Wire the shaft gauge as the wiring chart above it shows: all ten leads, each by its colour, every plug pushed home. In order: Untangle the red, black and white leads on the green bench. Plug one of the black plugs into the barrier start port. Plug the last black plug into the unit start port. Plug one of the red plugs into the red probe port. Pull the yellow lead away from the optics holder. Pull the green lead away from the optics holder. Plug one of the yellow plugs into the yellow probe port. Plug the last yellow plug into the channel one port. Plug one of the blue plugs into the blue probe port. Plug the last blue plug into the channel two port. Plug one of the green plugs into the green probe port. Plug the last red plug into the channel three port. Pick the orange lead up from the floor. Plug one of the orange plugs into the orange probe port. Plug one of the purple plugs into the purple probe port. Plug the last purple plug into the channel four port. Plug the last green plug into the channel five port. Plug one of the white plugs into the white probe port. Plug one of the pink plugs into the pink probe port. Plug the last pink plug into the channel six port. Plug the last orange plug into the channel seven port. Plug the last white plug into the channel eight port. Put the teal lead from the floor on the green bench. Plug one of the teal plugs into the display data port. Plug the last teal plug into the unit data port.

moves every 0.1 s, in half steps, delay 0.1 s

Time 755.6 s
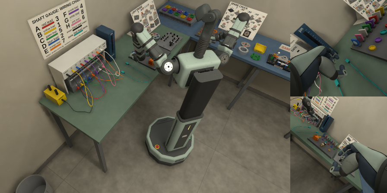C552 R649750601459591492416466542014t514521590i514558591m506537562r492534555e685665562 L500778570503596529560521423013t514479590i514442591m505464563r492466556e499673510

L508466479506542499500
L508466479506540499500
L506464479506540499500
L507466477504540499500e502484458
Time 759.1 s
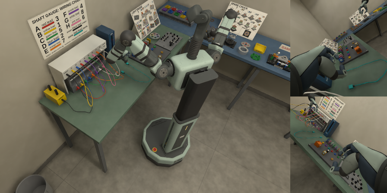C552 R614750601461591485410466528014t514521590i514558591m506537562r492534555e656664568 L482750531534591524473534410013t514479590i514442591m505464563r492466556e486665474

B500548573
B499551577
B499554581
B499556583
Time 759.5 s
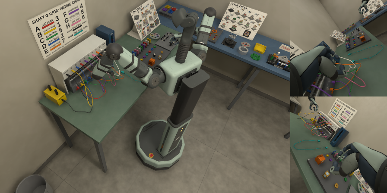C552 R575750594464591478407466510014t514521590i514558591m506537562r492534555e627664569 L459750500529591530491534406013t514479590i514442591m505464563r492466556e475664450

B499556584
B499555583
B499553581
B499551576
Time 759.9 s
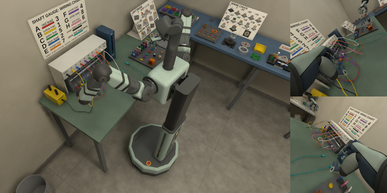C552 R523750570472591469407466485014t514521590i514558591m506537562r492534555e576664559 L436750448520591537516534407013t514479590i514442591m505464563r492466556e465664400

B500547570
B500543564
B500537557
B500532548
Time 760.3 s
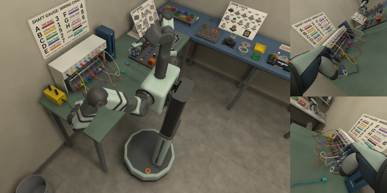C552 R491750545478591464412466468014t514521590i514558591m506537562r492534555e545664545 L429750409513591540533534412013t514479590i514442591m505464563r492466556e467664368

B501525538
B501518527
B500510516
hold
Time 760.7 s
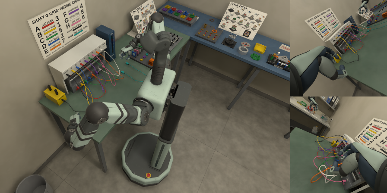C552 R479750533481591463415466460014t514521590i514558591m506537562r492534555e533665537 L428750392509591541541534415013t514479590i514442591m505464563r492466556e470664354

hold
hold
hold
hold
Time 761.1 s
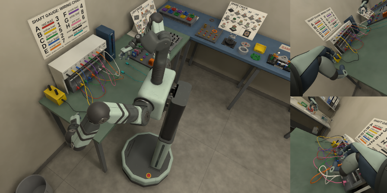C552 R479750534481591462415465460014t514521590i514558591m506537562r492534555e533665537 L429750393509591540541534415013t514479590i514442591m505464563r492466556e470664354

hold
hold
hold
hold
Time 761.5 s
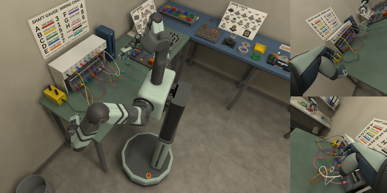C552 R479750533481591463415466460014t514521590i514558591m506537562r492534555e533664537 L429750392509591541541534415013t514479590i514442591m505464563r492466556e470664354

R506508509500508498500t500498500i500502500
R509518518498516498500
R511528527497526495500
R513536535497534495500
